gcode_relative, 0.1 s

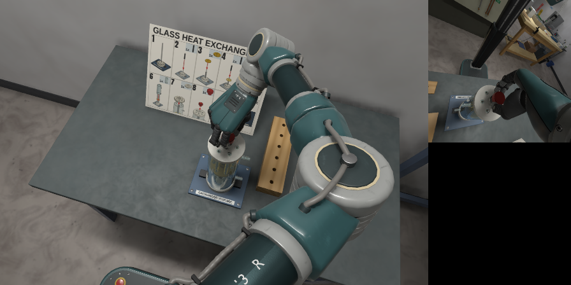R 532 -204 317, -1 -1 -100, -87 48 1, 24, tips 15 27 124, 24 64 125, 6 68 125, -9 40 62, -21 39 56. Base. Camera 205 -235 918, 45 9 -89, 28 -96 4

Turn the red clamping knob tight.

G91 G1 X-0.8 Y0.3 Z0.4 A-0.3 B0.0 C-10.8 S8.7
M100 (ring) 0.0 0.0 -1.3
